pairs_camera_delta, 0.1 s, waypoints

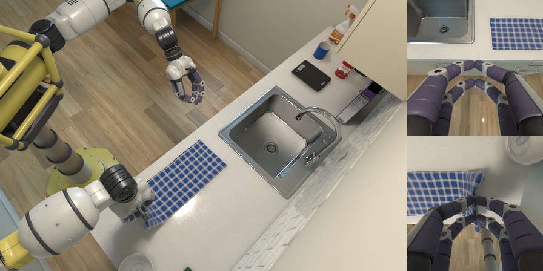R -282 297 1079, -7 46 89, -73 59 -36, 0, tips 30 -13 232, 29 11 232, -29 13 232, -29 -11 232. L -53 -194 1374, 36 78 51, -73 58 -37, 0, tips 30 9 234, 29 -13 234, -29 -11 234, -29 11 234. Camera 2160, 8 -47 -88

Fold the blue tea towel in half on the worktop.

R: position x=+25 y=-22 z=-11 rotation rx=-0.7 ry=-0.6 rz=+0.2 thumb thumb_x=+0 thumb_y=+18 thumb_z=-9 index index_x=+0 index_y=-26 index_z=-13 middle middle_x=+0 middle_y=-27 middle_z=-13 ring ring_x=+0 ring_y=+26 ring_z=-13 | L: position x=+0 y=+0 z=+0 rotation rx=-0.1 ry=+0.0 rz=+0.0 grip=+1 thumb thumb_x=+0 thumb_y=-2 thumb_z=-1 index index_x=+0 index_y=+2 index_z=-1 middle middle_x=+0 middle_y=+3 middle_z=-2 ring ring_x=+0 ring_y=-3 ring_z=-1
